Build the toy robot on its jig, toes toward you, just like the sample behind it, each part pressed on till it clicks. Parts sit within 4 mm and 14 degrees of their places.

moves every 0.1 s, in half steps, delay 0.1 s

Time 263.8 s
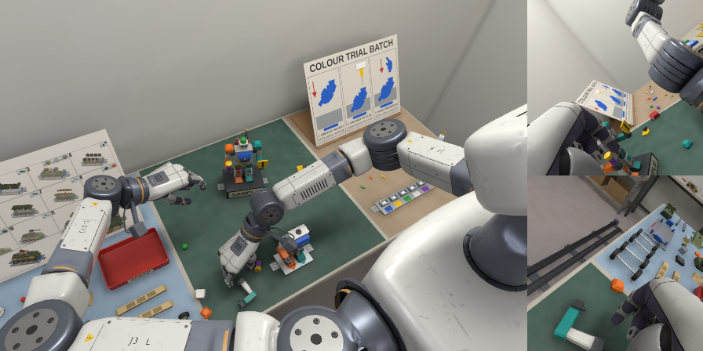C552 R495729342504600494426499432026t515519624i515575625m506543574r490540566l478539560e580653393 L466684376540587529429550450020t515478625i515428625m506457574r490460566l479461560e437630276

hold
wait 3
R499498502
hold
hold
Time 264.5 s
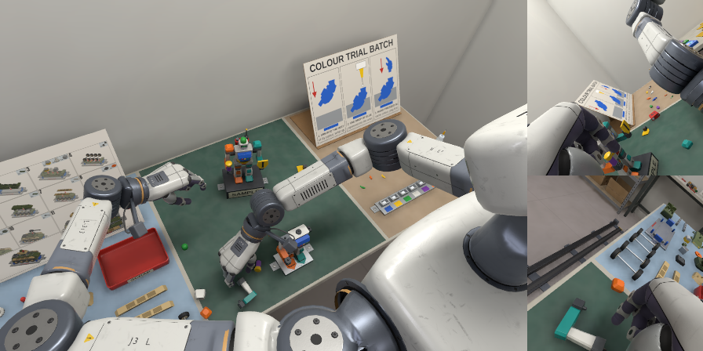C552 R495729342504600494426499432026t515519624i515575625m506543574r490540566l478539560e580653393 L466684375540587529429550450020t515478625i515428625m506457574r490460566l479461560e437630276

hold
R502522501t500505500i500495500e496504495
R503540499503500499500e495514488
R503542499t500505500i500495500e497520485
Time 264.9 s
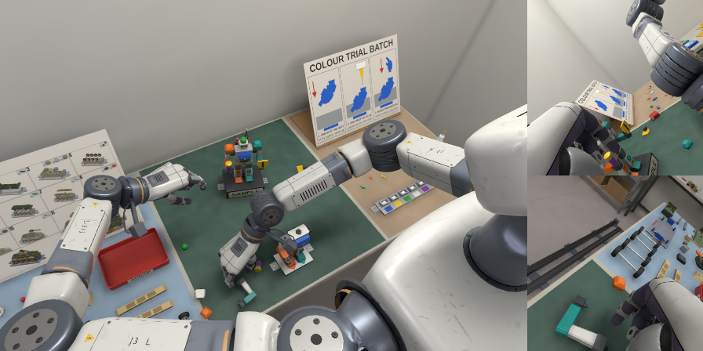C552 R495732342504600494426499432022t515521624i515573625m506543574r490540566l478539560e579653393 L466684375540587529429550450020t515478625i515428625m506457574r490460566l479461560e437630276

R502530501t500504500i500495500
R499518502t500503500i500495500
R500510500t500503500i500495500
Rt500503500i500495500
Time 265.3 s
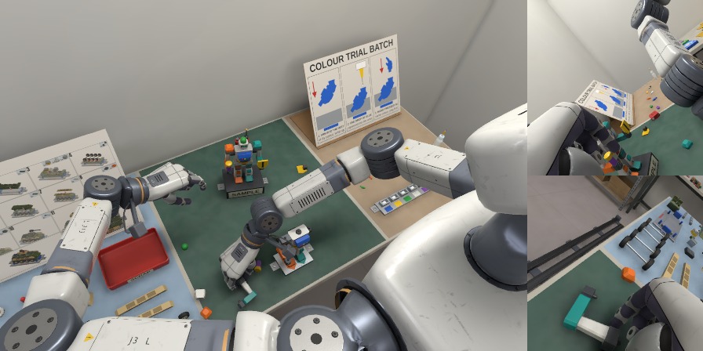C552 R495737342504600495426500432014t515526624i515567625m506543574r490540566l478539560e579657390 L466684375540587529429550450020t515478625i515428625m506457574r490460566l479461560e437630276

Rt500503500i500495500
Rt500504500i500495500
Rt500504500i500495500
Rt500504500i500494500
